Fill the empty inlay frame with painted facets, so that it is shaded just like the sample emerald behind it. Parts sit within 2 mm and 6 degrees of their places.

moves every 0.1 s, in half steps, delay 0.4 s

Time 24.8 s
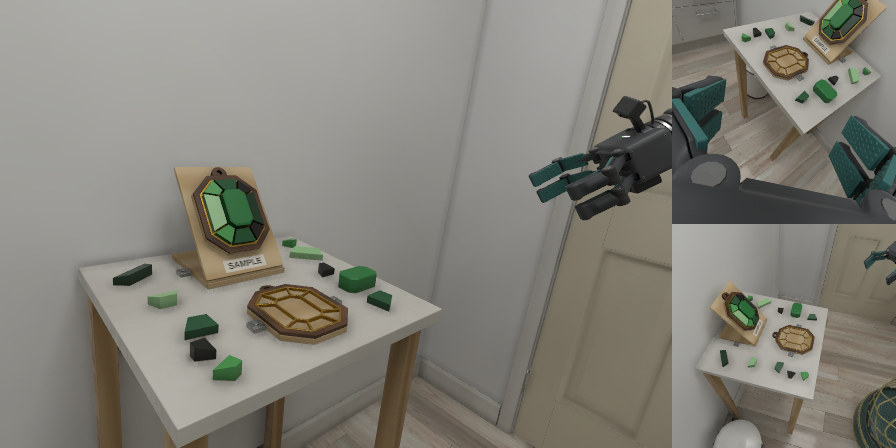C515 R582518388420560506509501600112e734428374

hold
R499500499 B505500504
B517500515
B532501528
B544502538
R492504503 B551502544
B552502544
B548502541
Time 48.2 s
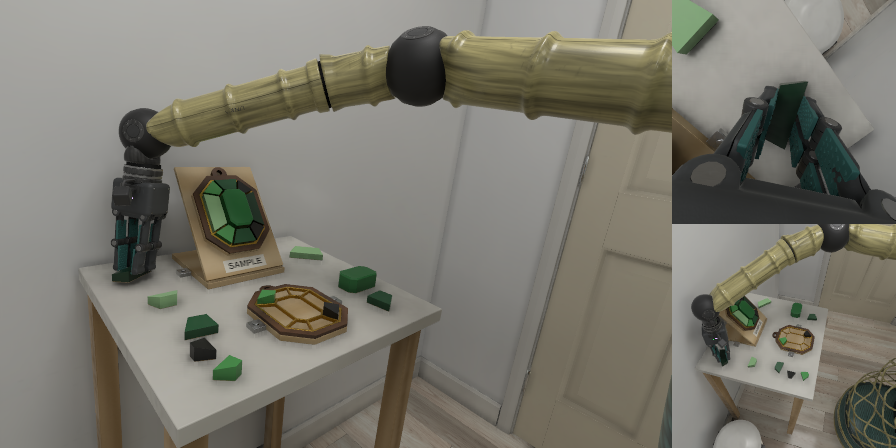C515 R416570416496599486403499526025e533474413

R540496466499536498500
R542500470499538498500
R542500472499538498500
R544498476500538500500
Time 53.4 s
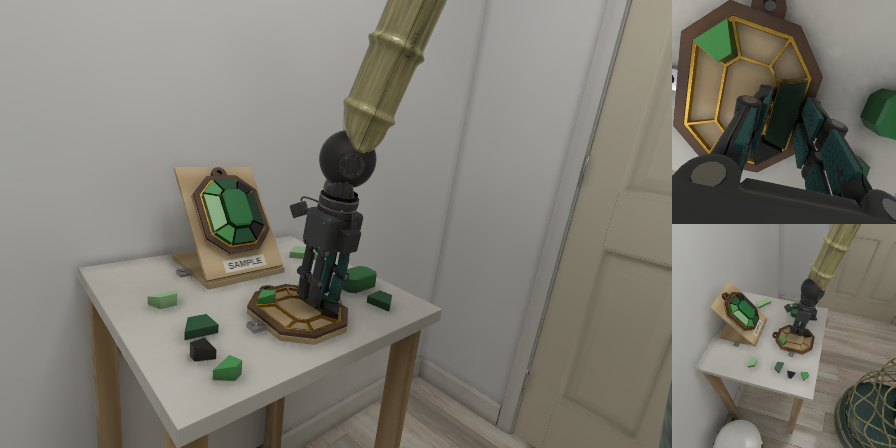C515 R501571403491599510573500568035e548402384

R502484499e523492515
Re522504531
Re523508535
Re523508535
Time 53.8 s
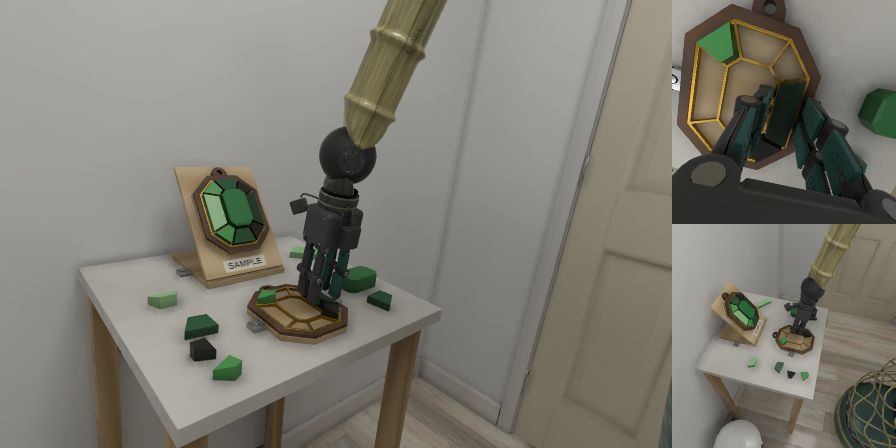C515 R501568403491599510573500568035e551399384

Re524510537
Re526512540
Re530516545
Re533518550
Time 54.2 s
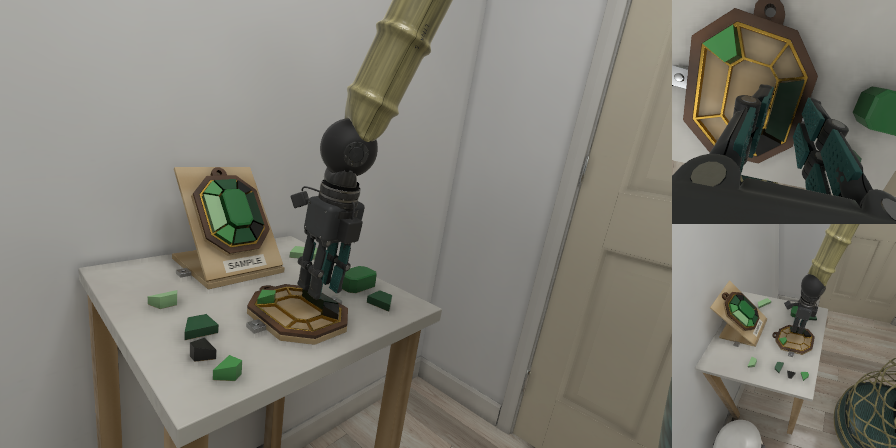C515 R501567403491599510573500568035e556400391

Re536520550
Re539526554
Re541530557
Re542534558
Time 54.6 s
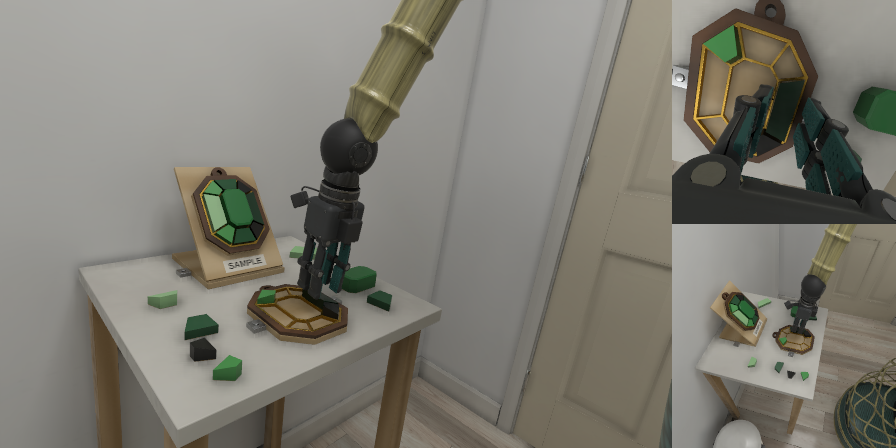C515 R501567403491599510573500568035e563403400

Re542538558
Re545544559
Re545548559
Re547552558
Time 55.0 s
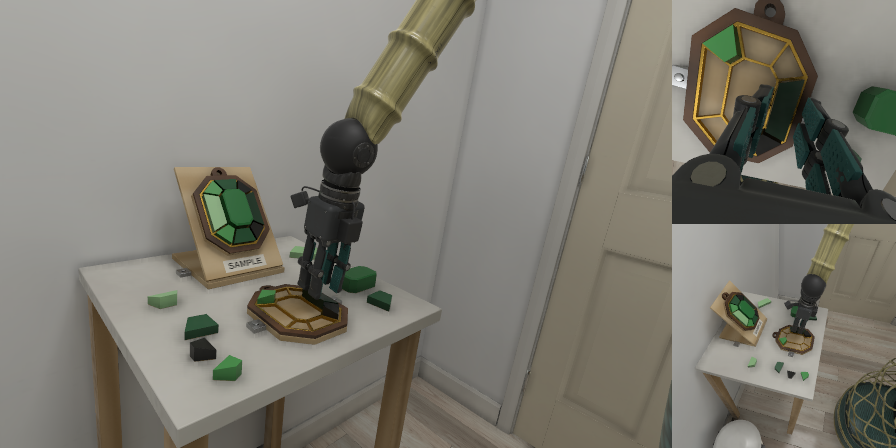C515 R501567403491599510573499568035e572410412

R502502499e545556556
Re546558553
Re542560548
Re540562545
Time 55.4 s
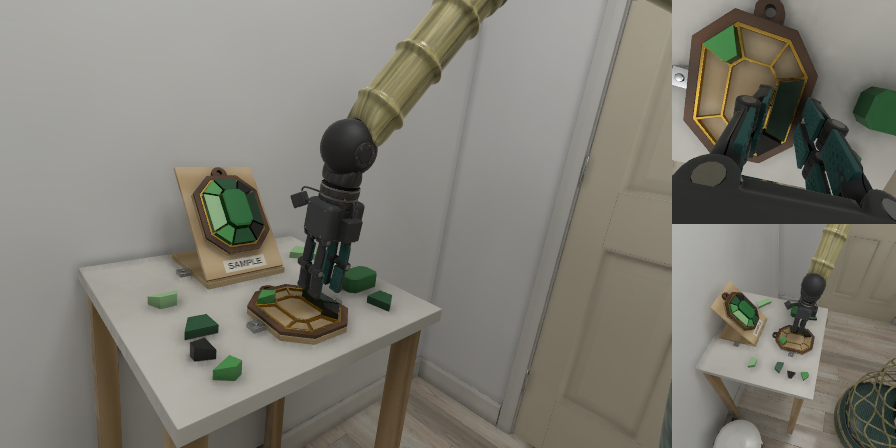C515 R501567403491599510573500568035e581420425

Re539566544
R496494495500504500508e531548532
R493480487502510503500e507514507
R487476475506516505500
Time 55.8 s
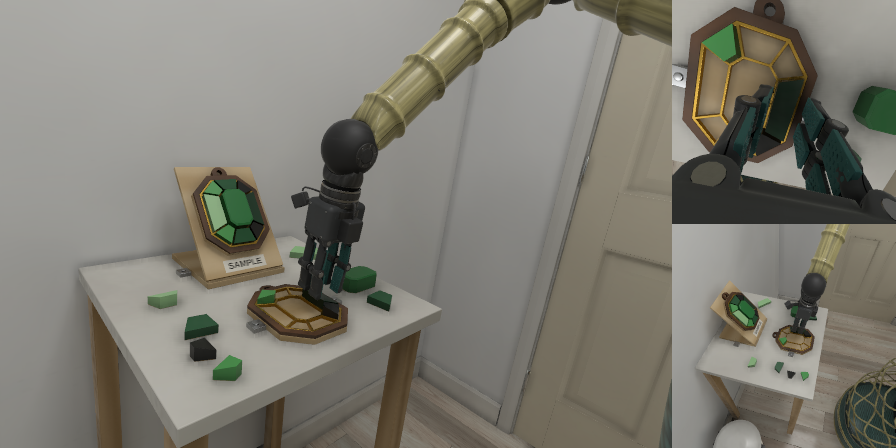C515 R501567403491599510573500568035e591433436

R480484462510522507500
R477494458513528508500
R476498453513530508500
R475496452513532508500
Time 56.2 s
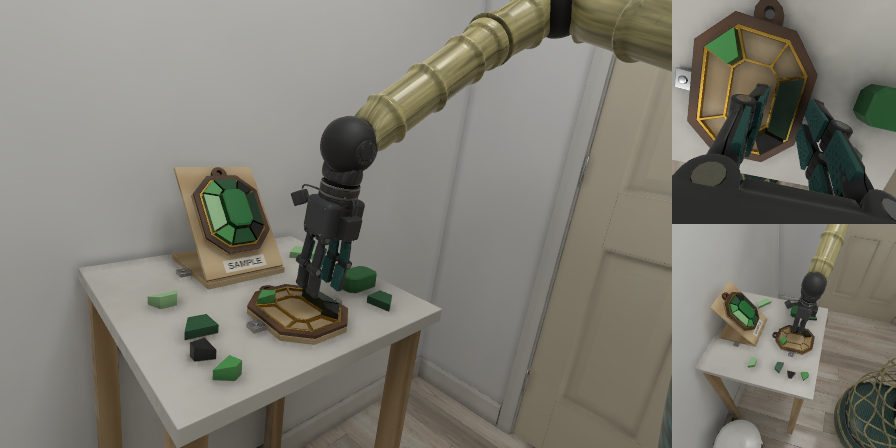C515 R501564401490599512577500564043e593437438

R475496449515532507500
R474498447514532505500
R474498447514532505500
R474498450515532504500
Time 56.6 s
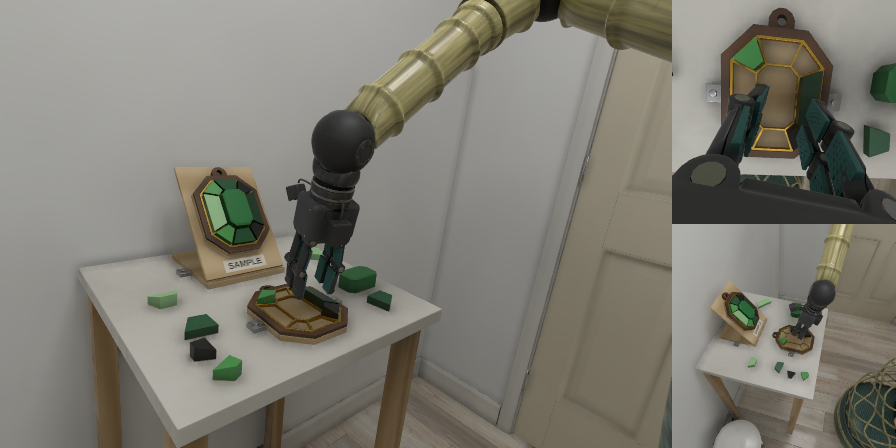C515 R496563392488597523588500547043e579433431

R474498450517532503500
R473498448516532501500
R471496447516532501500
R471498447517534500500
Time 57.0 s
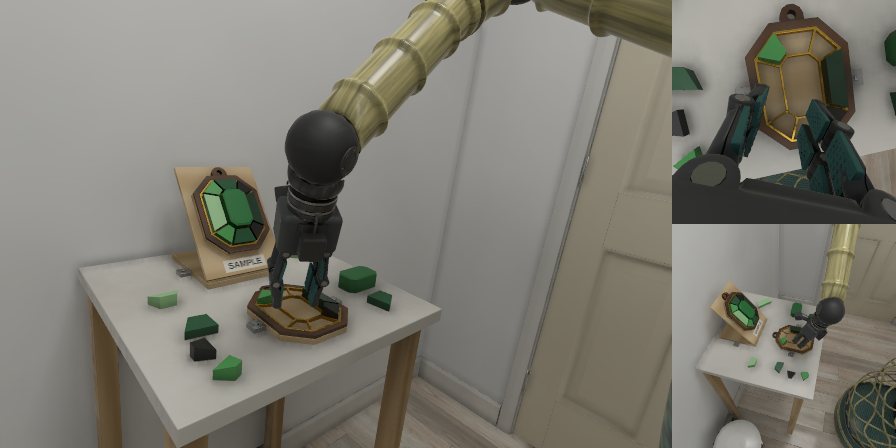C515 R490562381491593536597500524043e561431421

R473502445516532498500
R471506447516530498500
R474510450515530497500
R477512458512528496500
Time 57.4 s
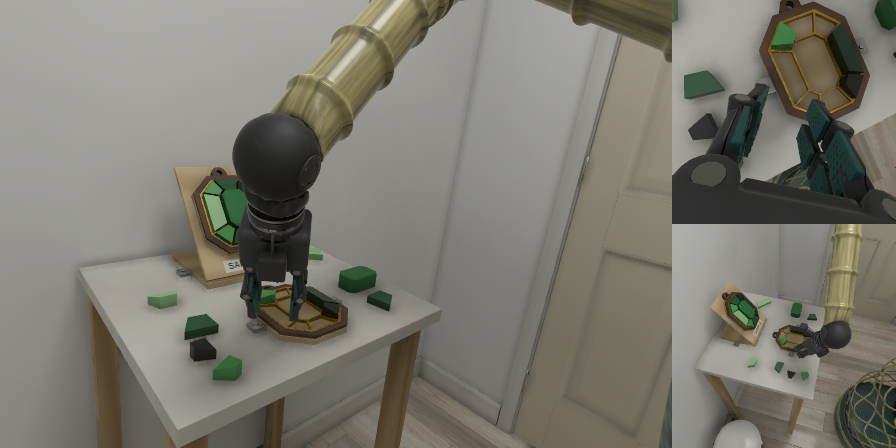C515 R484562370501588548600500499043e543432406

R481512467509520499500
R489508478506512498500
R496504491
hold
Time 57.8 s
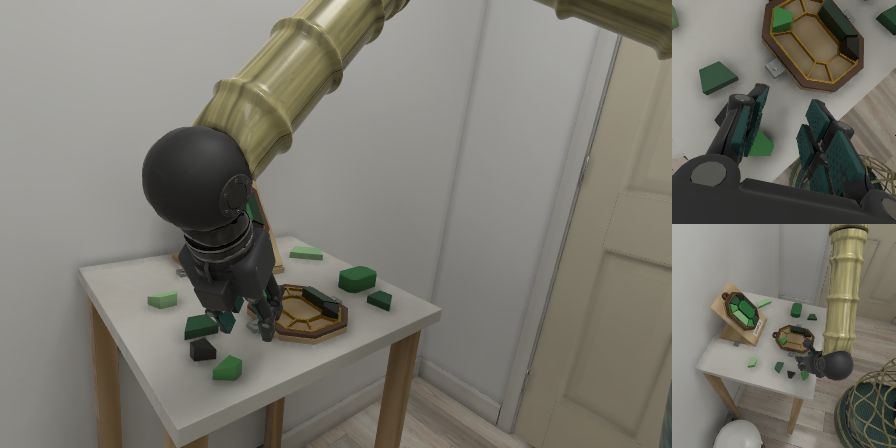C515 R478563359515581556597499475043e528436392

R501500502501500502500
hold
R499500498500500500500
R500506500
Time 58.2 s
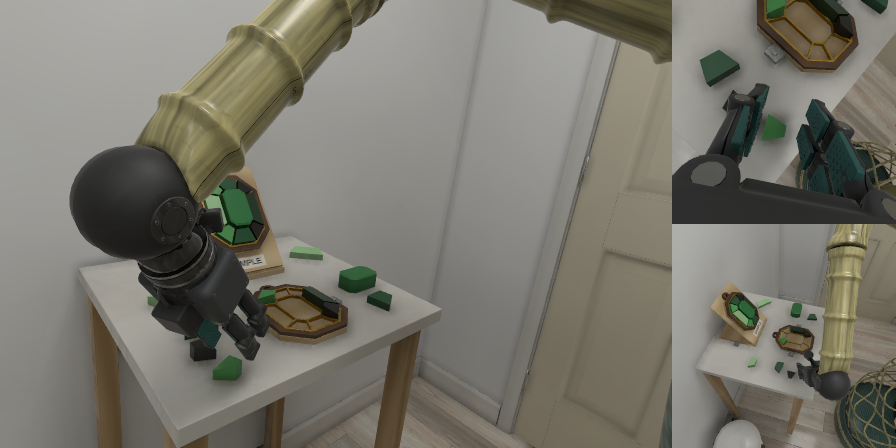C515 R476565355520579558595499468043e524438388

R500518503
R498526504
R498524501
R499518498
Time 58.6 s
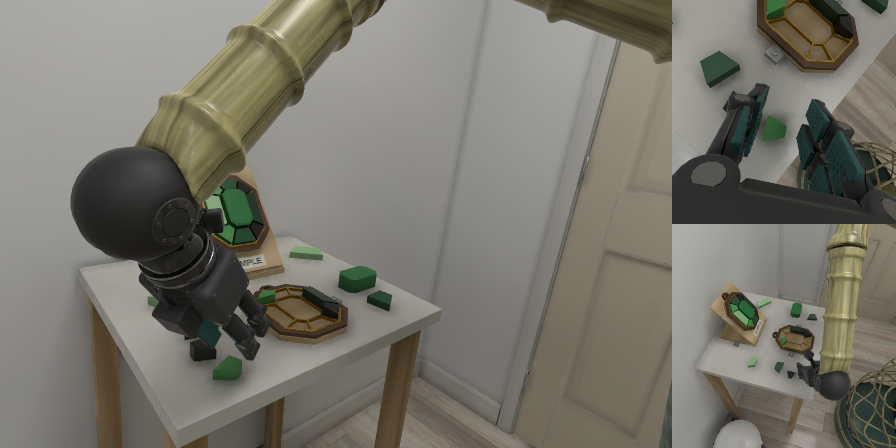C515 R476565355520579558595500468043e524439388

R500512500
R500508500
hold
hold
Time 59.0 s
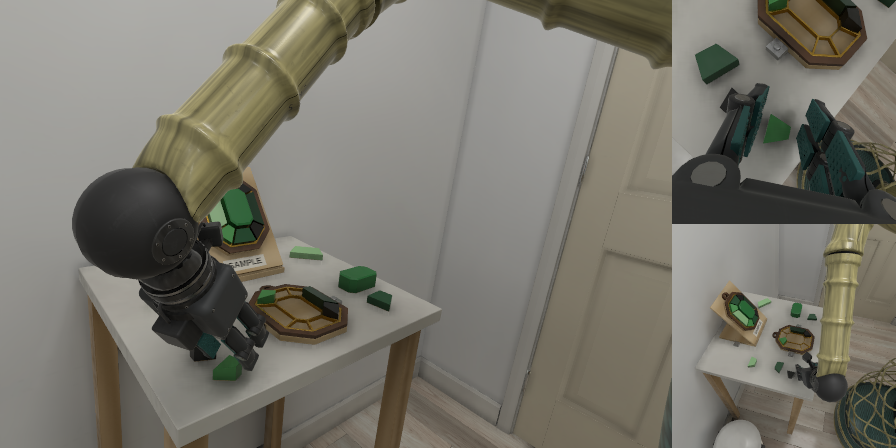C515 R476570356520579558595500468043e522442387

R500500500500500500460
R500500500500500500460
R500500500500500500460
R500500500500500500471
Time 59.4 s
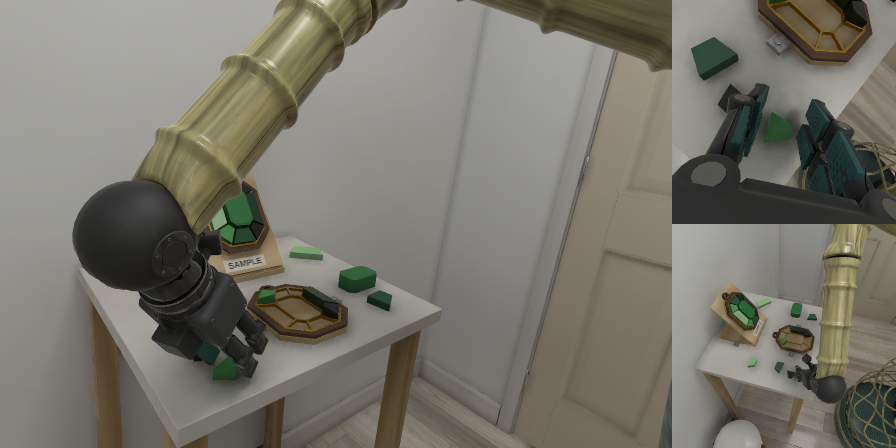C515 R476571356520579558595500468043e522443387

hold
hold
R502488499
R502474499500498500500
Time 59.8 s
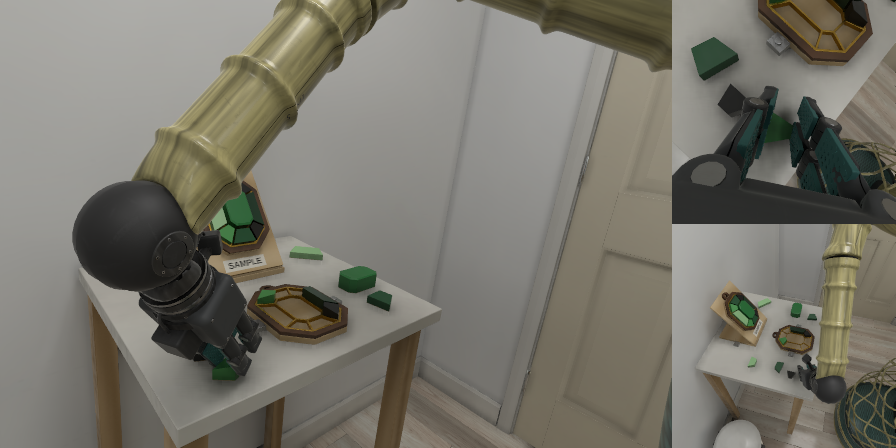C515 R476571356520579558595500468025e522443387

R502458503500492500500e521472512
R504448509500486500500
R509458516500476500500
R510478517500468500500
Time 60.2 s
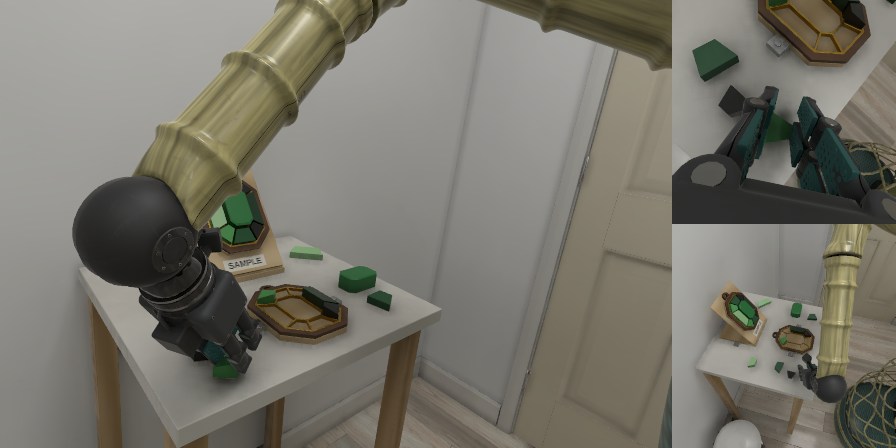C515 R476569356520579558595500468025e523441388

R511492519500464500500
R512498521500462500500
R512500521500462500500
R512498521500462500500
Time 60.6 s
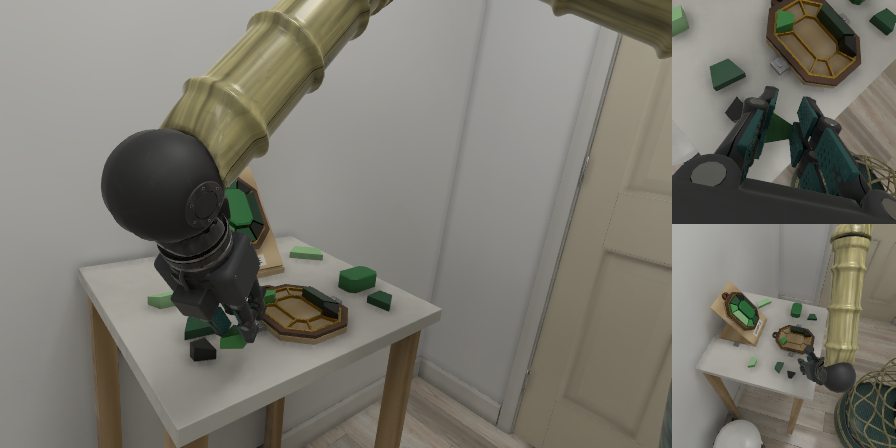C515 R477560358509579560599500485025e529433391

R511498519500464500500
R512500521500462500500
R514500519498462501500
R514500519498462501500
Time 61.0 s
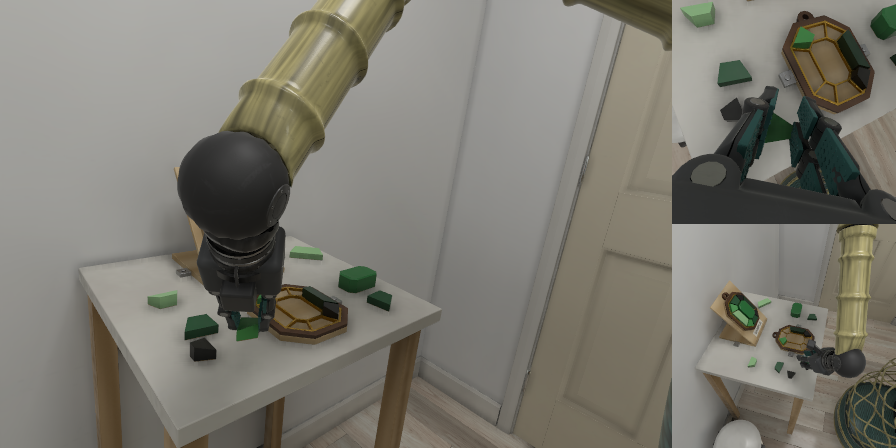C515 R480560363492579561599499514025e535428395

R514500519500462500500
R513500518500462500500
R511500519500462500500
R511498519500462500500
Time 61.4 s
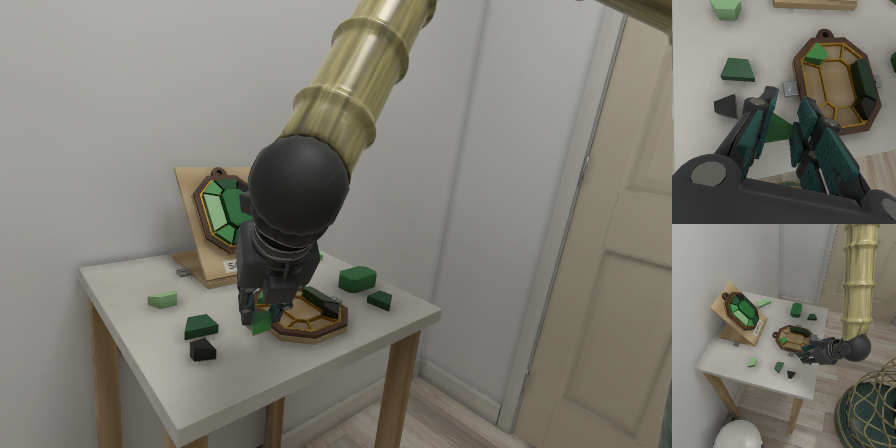C515 R483560367475579556591500541025e543424401

R514500519500462500500
R513500518498462501500e553490536
R513500518498462501500
R514498519500462500500
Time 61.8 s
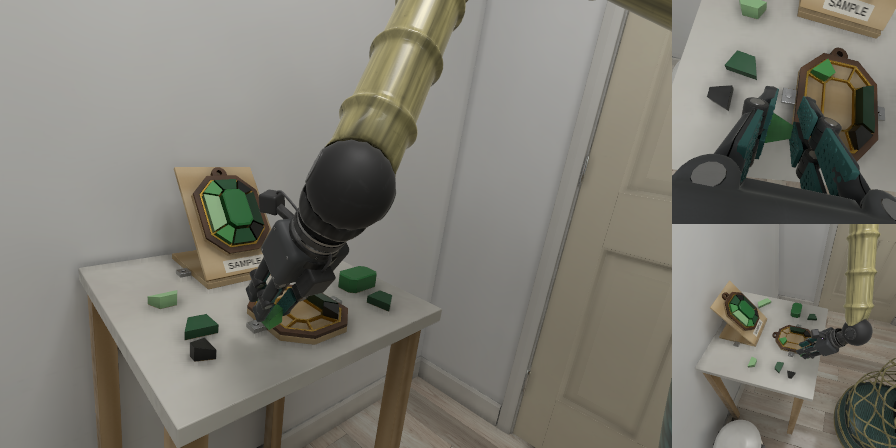C515 R485560372460579546575500566025e552422407

R514500519500462500500
R514500519500462500500
R516504518500462500500
R514508517499462498500
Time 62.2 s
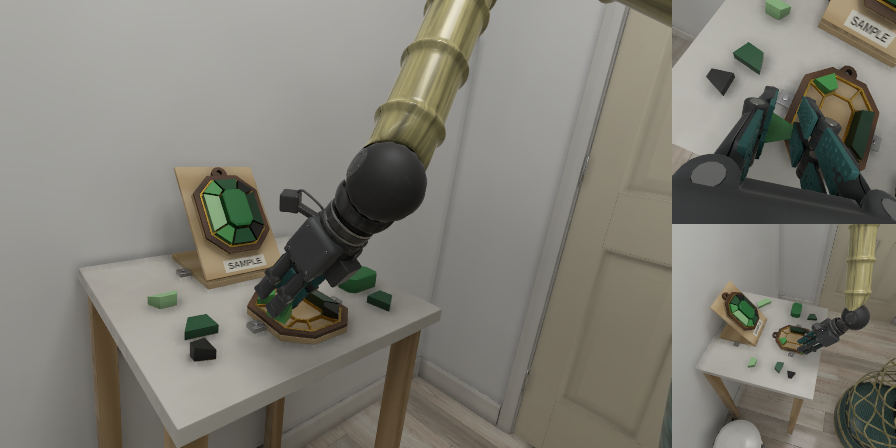C515 R488560375448579533553500585025e564420415

R513512518499462498500
R512516516500464500500e545512529
R511518512498474501500e532516524
R509516509500482500500e521516519
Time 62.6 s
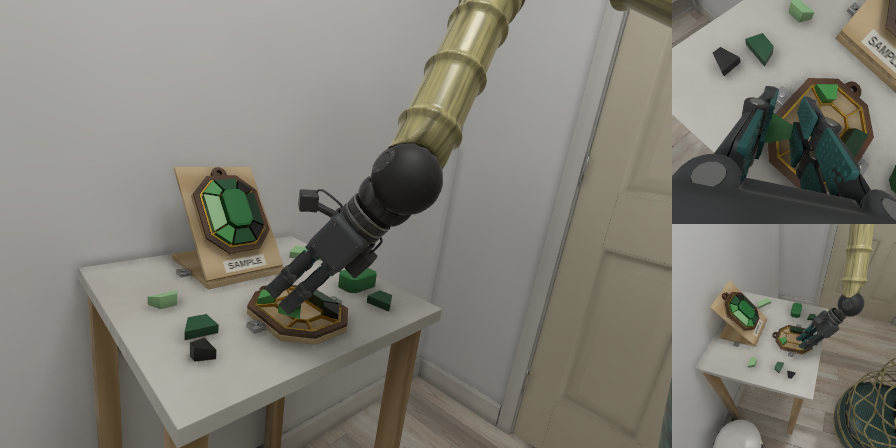C515 R491561379441579517527500596025e576420423

R504510505500490500500e511510512
Re502504503
hold
hold
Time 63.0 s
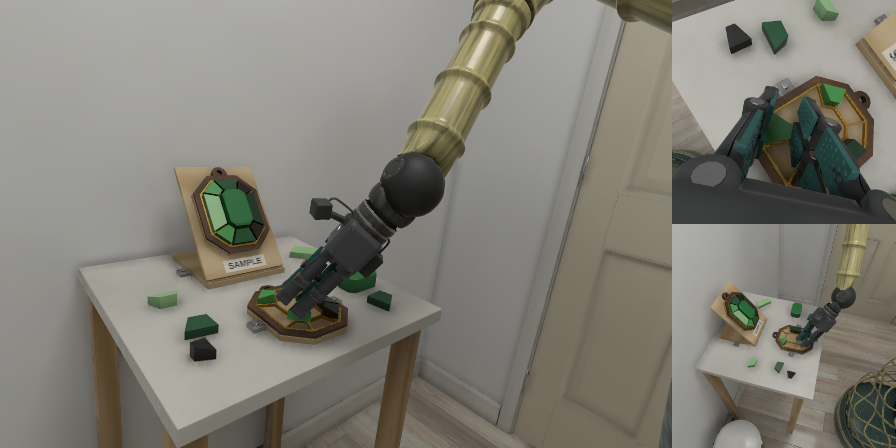C515 R494565382439579504506500600025e584424428

R500506500
R499512498
R497514500
R498510501
R500508500
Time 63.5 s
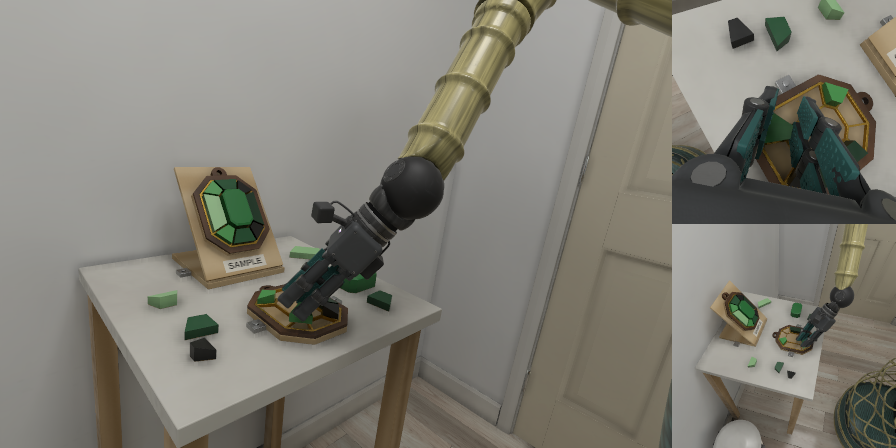C515 R494565382439579503505500600025e584425429

R502508499
hold
hold
hold
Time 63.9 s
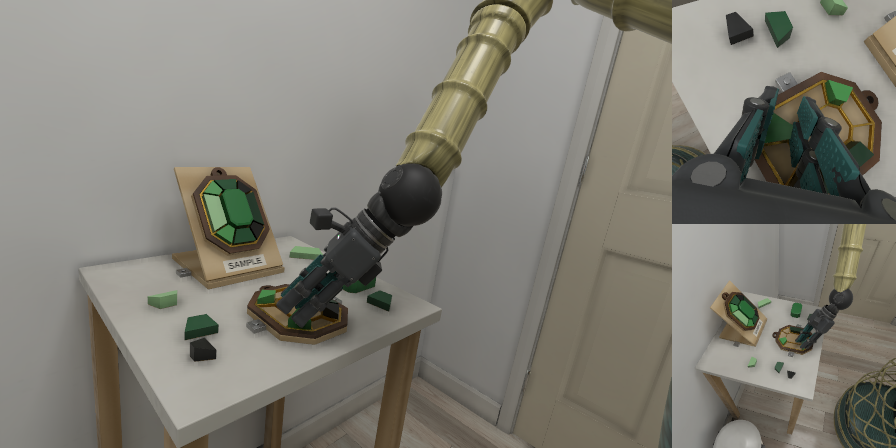C515 R494568383439579503505500600025e583427430

hold
R499502498500500500510
hold
hold
hold
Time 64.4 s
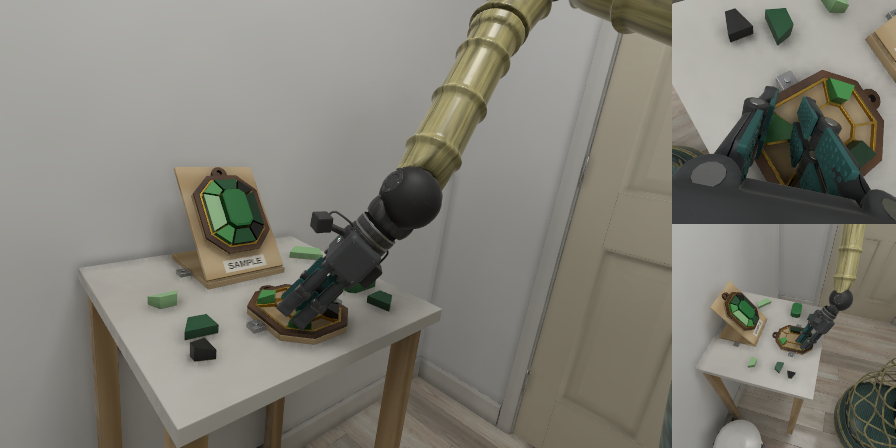C515 R494569383439579503505500600025e583428431

R500490500
R500474500
R493464497500496500500
R479464495500490500500
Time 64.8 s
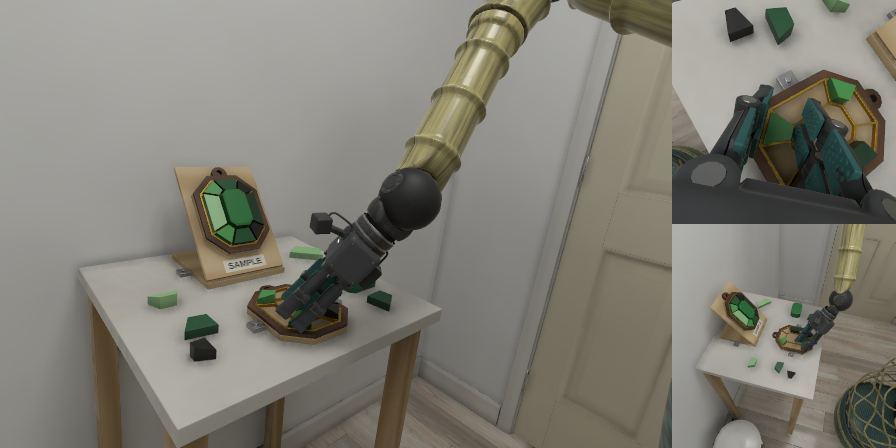C515 R494569382439579503505500600035e583428431

R461476494500482500500
R446490490500472500500
R435498488500466500500
R431498486498466501500
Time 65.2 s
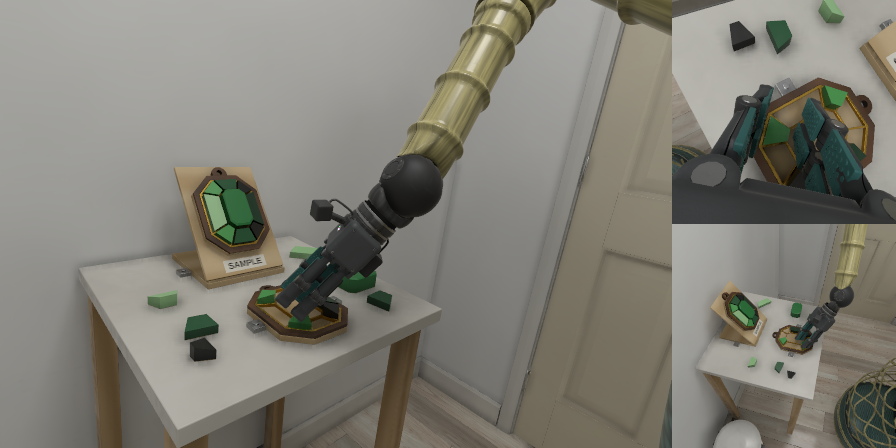C515 R492563382439579501501500600035e584422427

R429500484498464501500
R431502486500464503500
R431506486500464503500
R432510488498466501500
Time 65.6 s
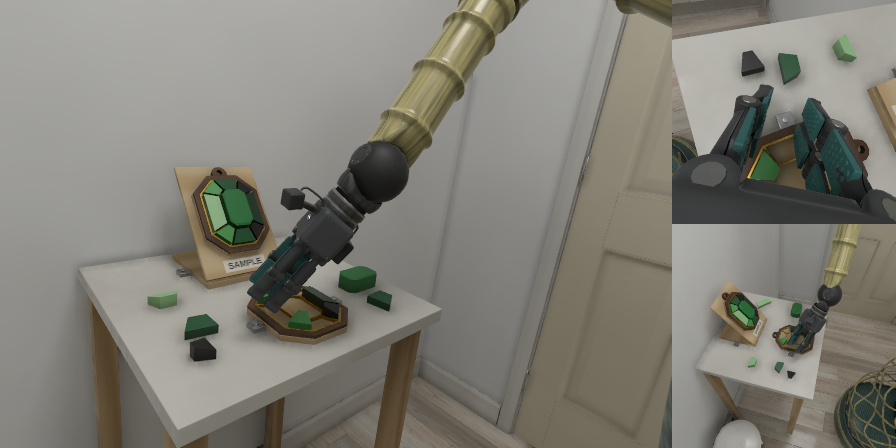C515 R478561379440579486479501598035e577421424

R443512489498470501500
R457512492500478503500
R474508494501486502500
hold
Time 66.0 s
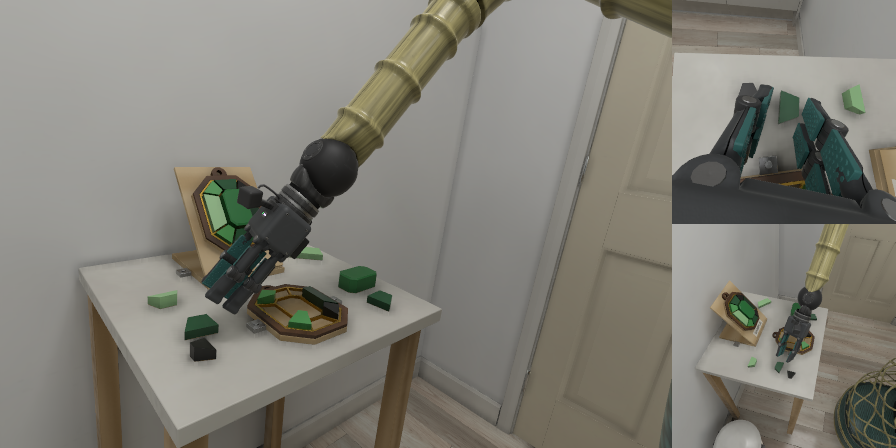C515 R463563377445578471453501588035e567426421

hold
hold
hold
R500512500498502501500
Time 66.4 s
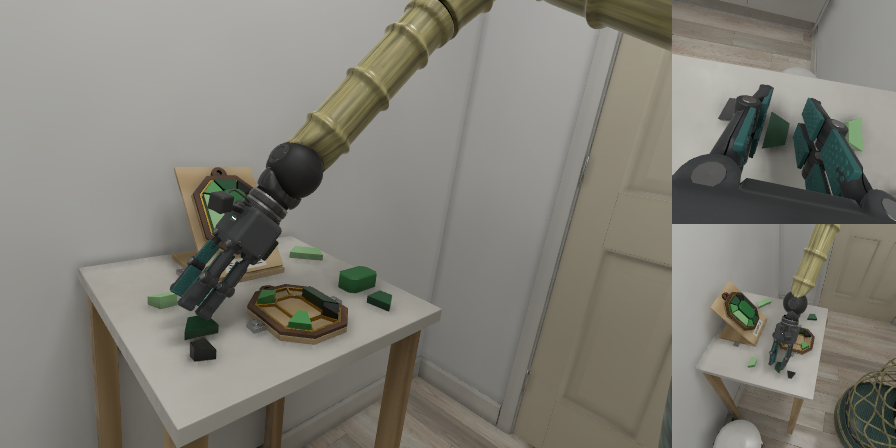C515 R457565375449578464443500582035e562430421

R500524500
R501528502
R501524502
R502516499
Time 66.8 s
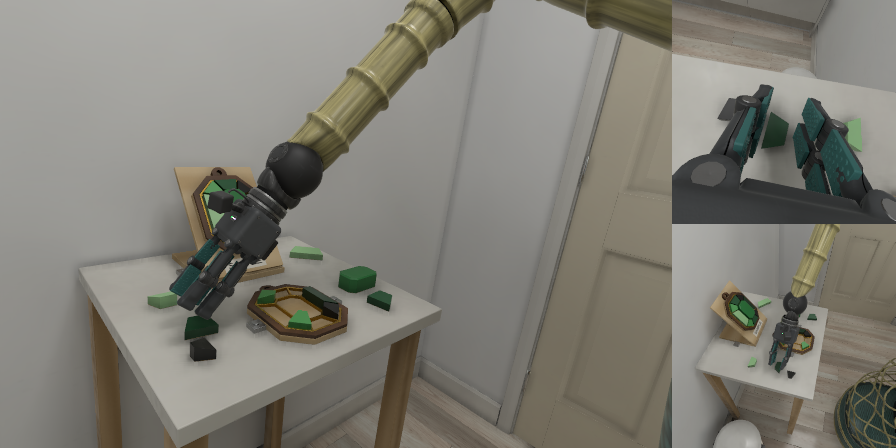C515 R457566375448578464444500583035e562431422

R500508497
R499504498
hold
hold
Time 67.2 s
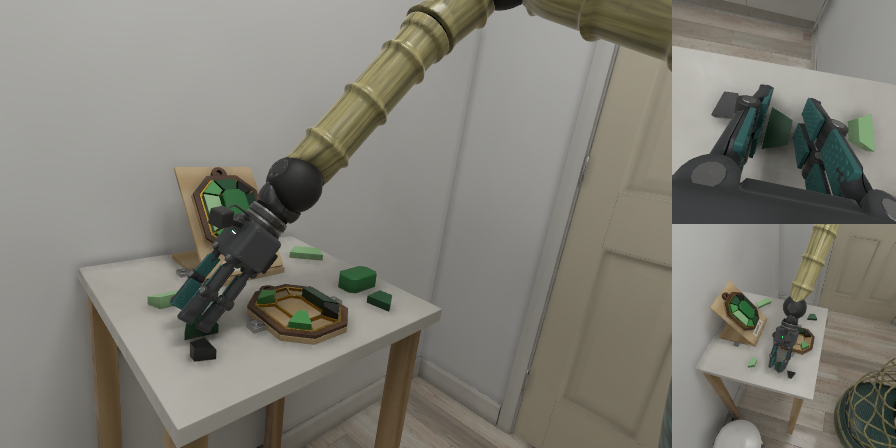C515 R457571375448578464444501583035e562436424

R500498500500500500465
hold
hold
hold
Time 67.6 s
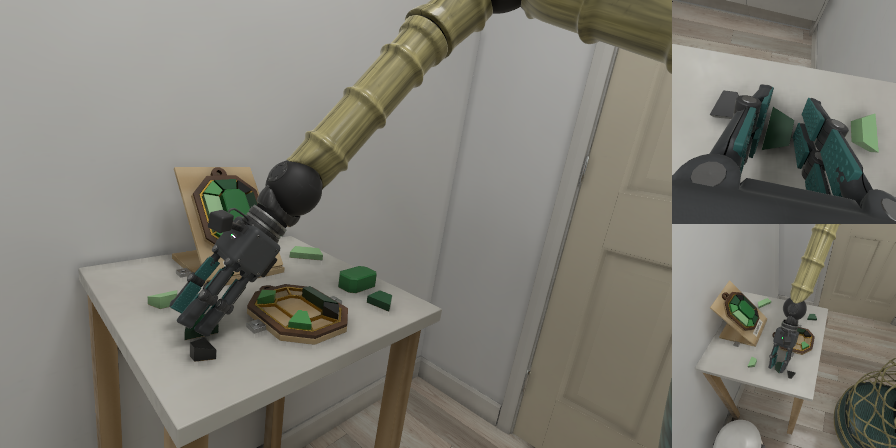C515 R457571375448578464444501583035e561436424

hold
hold
R500488500
R504474499
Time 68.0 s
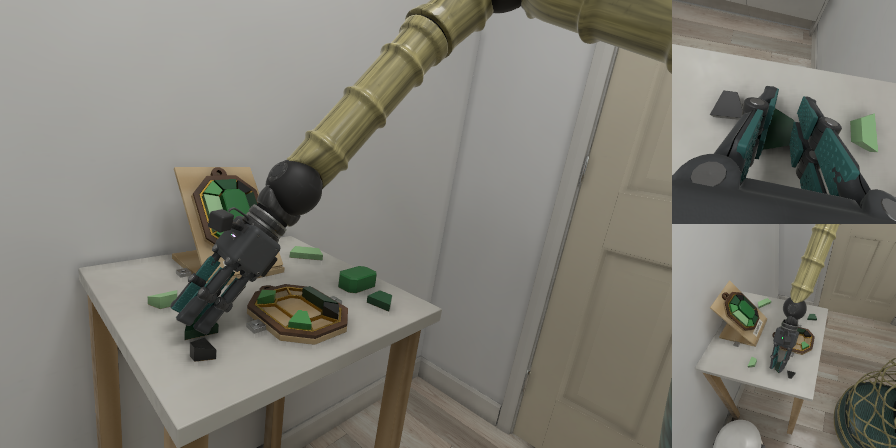C515 R457571375448578464444501583025e561436424

R522458504500498500500
R543450508500496500500
R568460515500492500500
R590478519500490500500
R602492522499490498500e590490536
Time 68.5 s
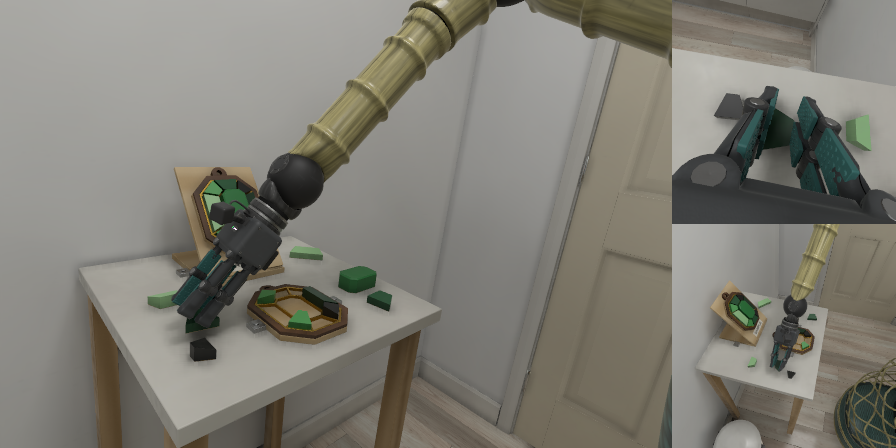C515 R459566376448578464444501583025e564431423

R606500524499490498500
R605506523499488498500
R597506519499488498500
R578508515502492499500
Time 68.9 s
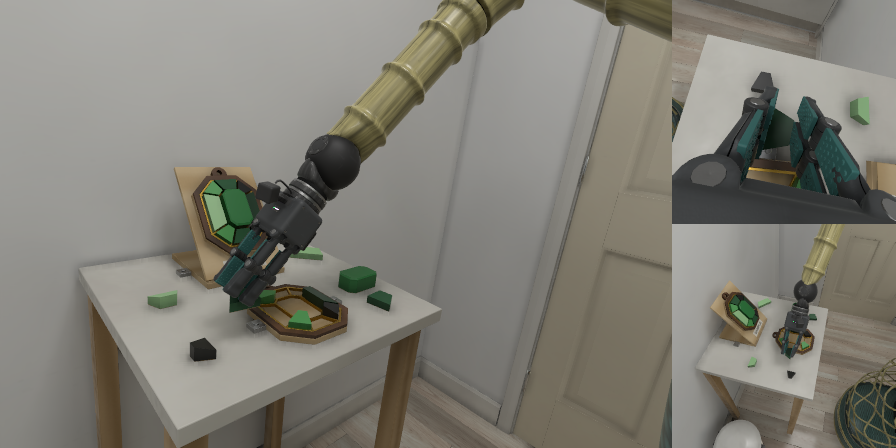C515 R477560380450577461439500579025e581425428

R555508512502494499500
R528504505
R508502501
hold
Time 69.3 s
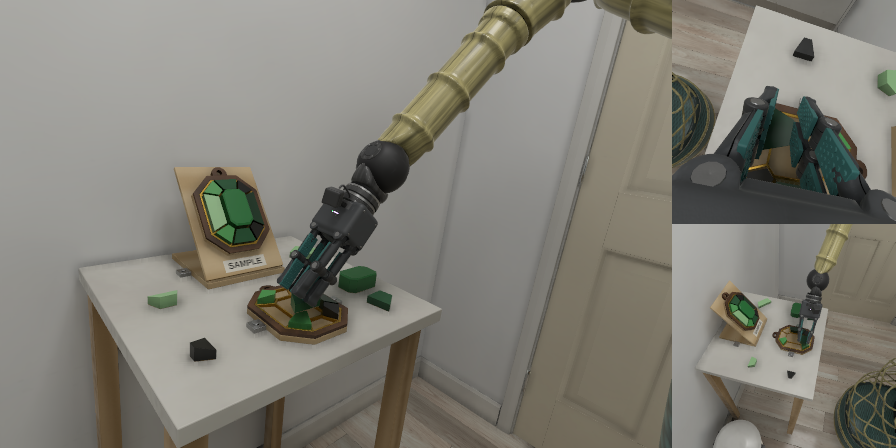C515 R498561384453577458434500575025e599426434

hold
R500512500
R500522500
R498524501
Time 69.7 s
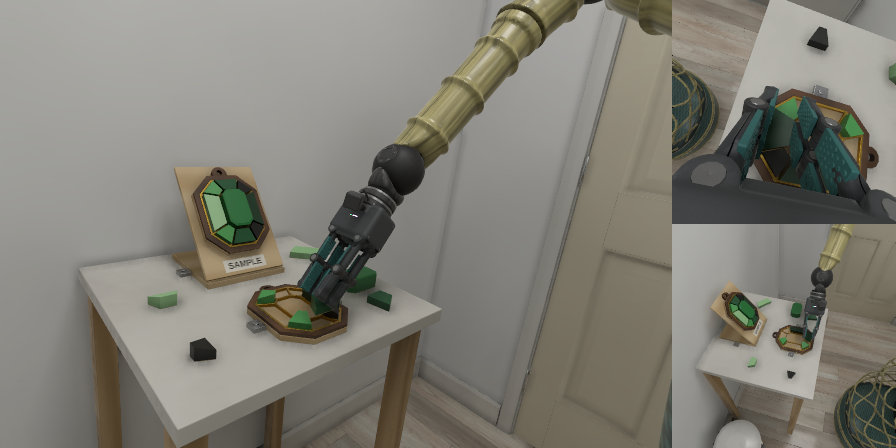C515 R501562385454578457432500574025e602425435

R500520500
R500516497
R499512498
R500508500
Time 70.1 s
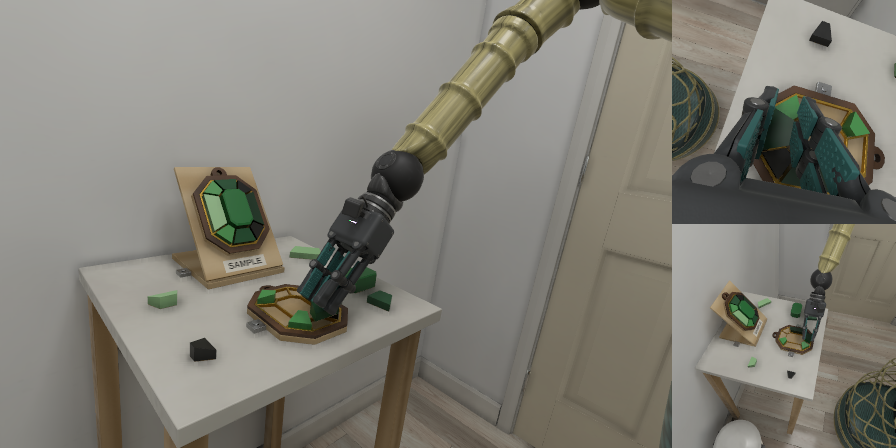C515 R501566385454578457432500574025e601428436

R500508500
hold
hold
R500504500500500500510
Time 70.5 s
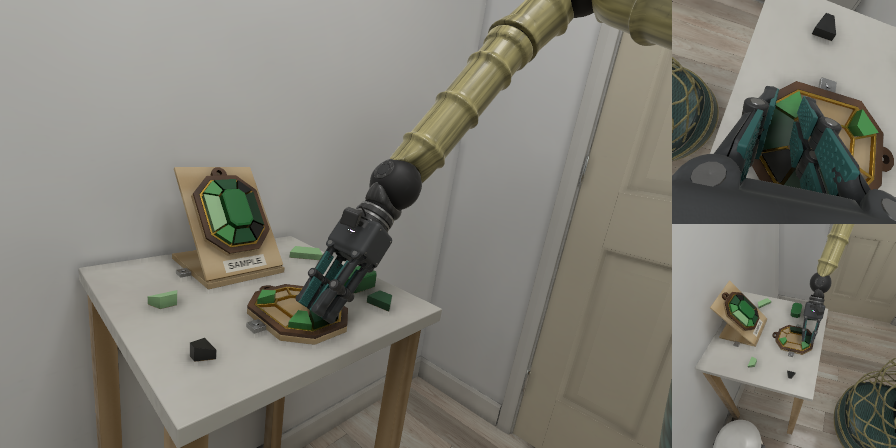C515 R501568385454578457432500574025e600431437

hold
hold
hold
R499496498
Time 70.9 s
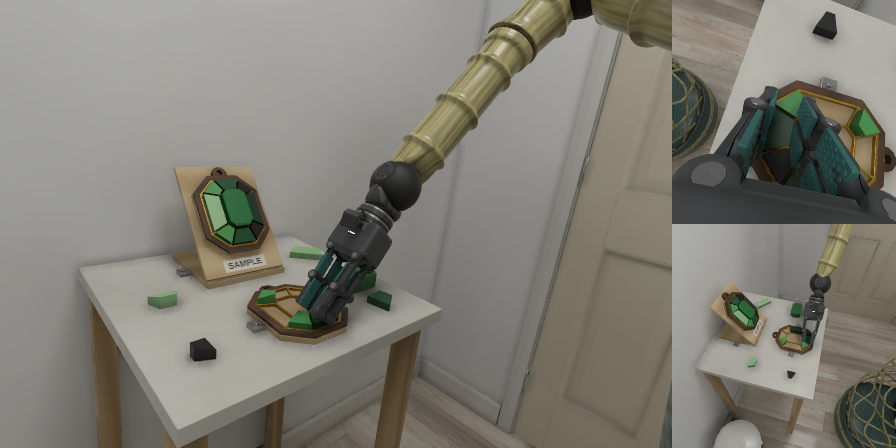C515 R501569385454578457432500574029e600432438

R499482498
R500468503500502500508
R497464520500506500500
R493468542500510500500
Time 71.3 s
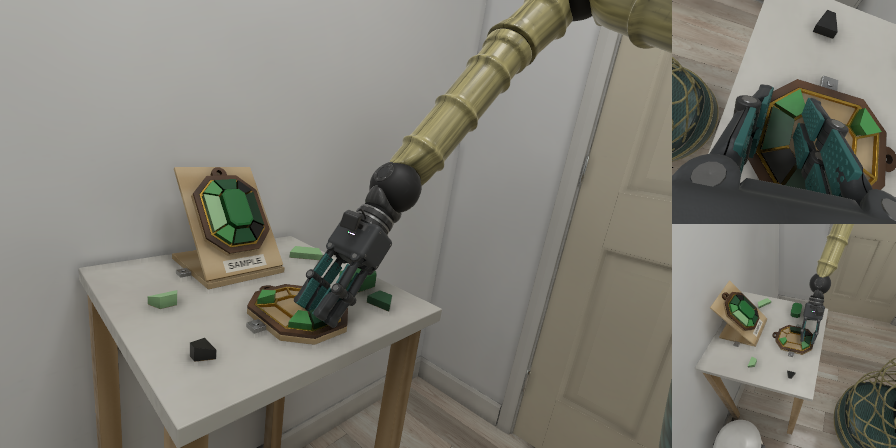C515 R501569385454578457432500574035e600432438

R489482570500516500500
R488494593500524500500
R486500604498526501500
R484500608498526501500e529516513
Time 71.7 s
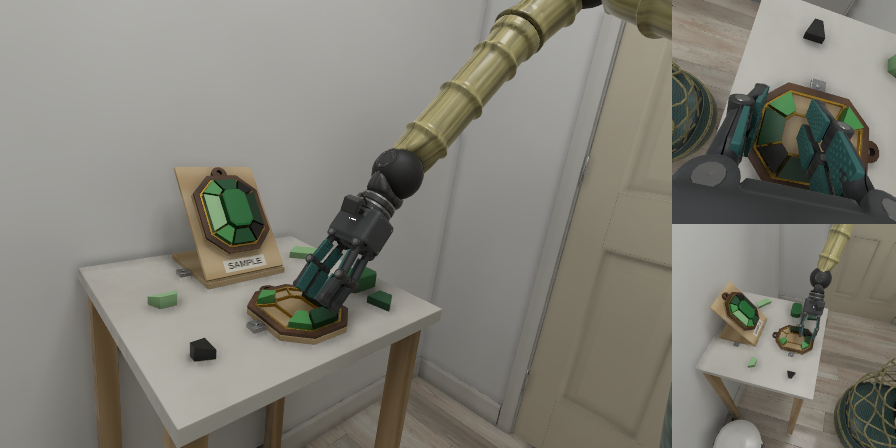C515 R501562390452578459435500576043e603426436

R483500611500528500500e521512509
R483500611503528500500e515510507
R484500608501528502500e509510506
R484500608501528502500e505510506
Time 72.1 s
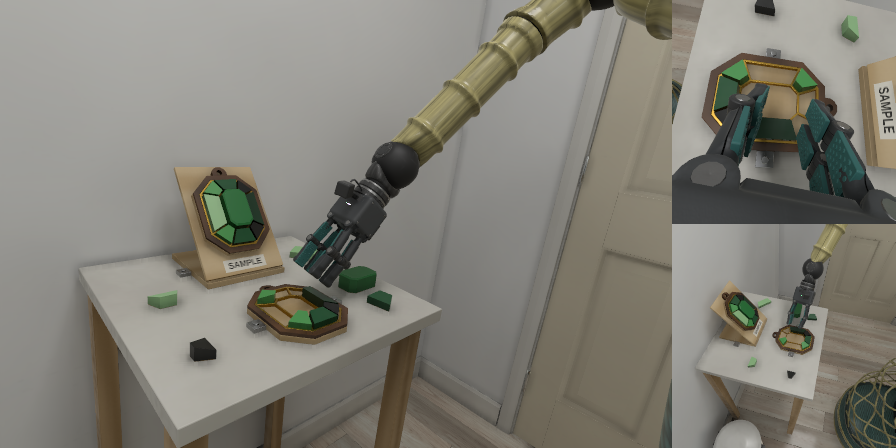C515 R498561411445577468450501587043e610428438

R483502611501528502500
R483506611500528500500
R486510607502528499500
R486512597503526500500
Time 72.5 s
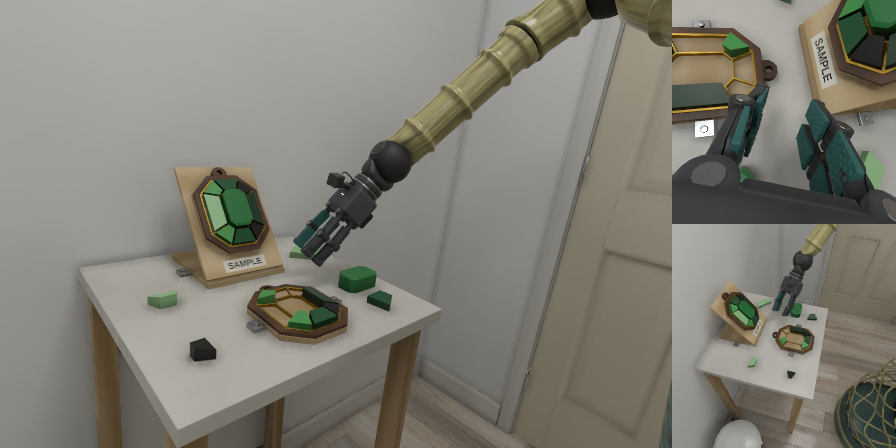C515 R494561435439577480469501595043e612430439

R488510575501520502500
R493510555501516502500
R497506527
R497502507
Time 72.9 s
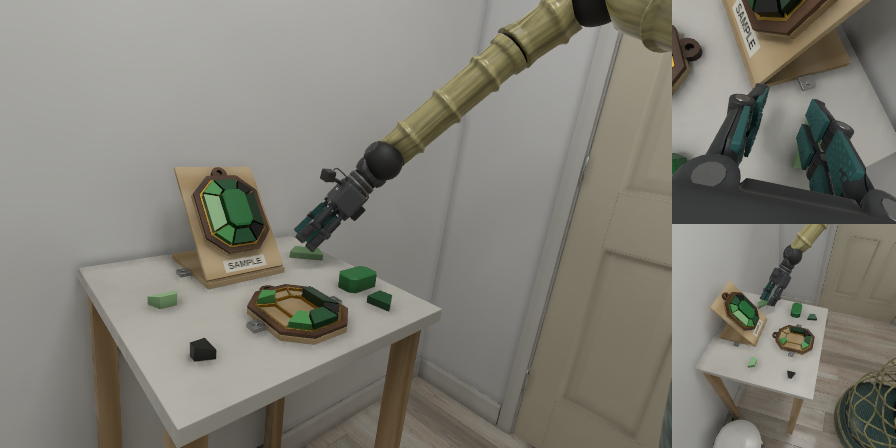C515 R491564459436577492489501599043e609434440

R499498498
hold
hold
hold
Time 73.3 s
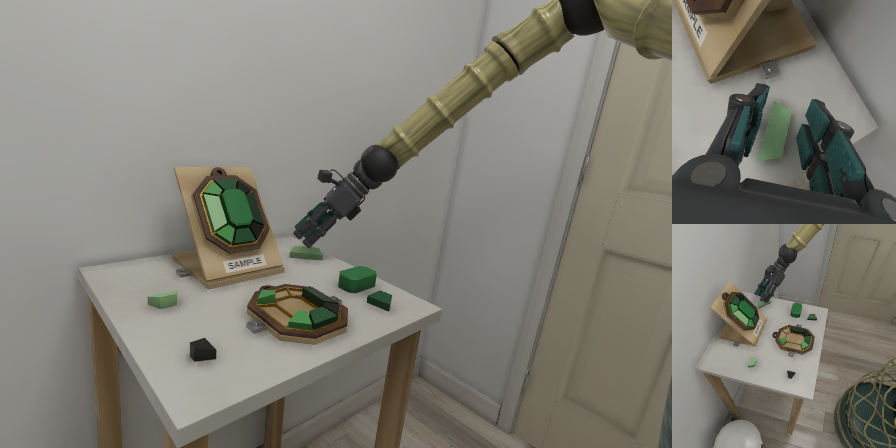C515 R490565466435576497496501600043e608436441

R498498497
hold
hold
hold
R499512498
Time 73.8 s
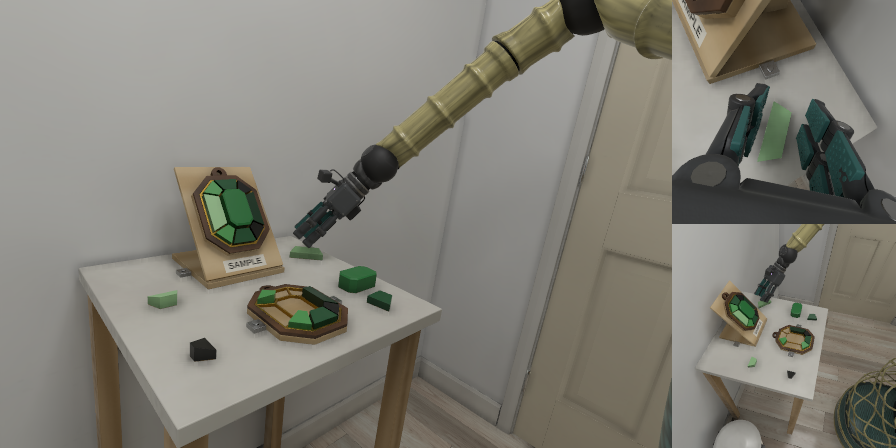C515 R490565466435576497496501600043e608436441

R499524498500502500500
R499526498
R500522500
R500514500502500499500
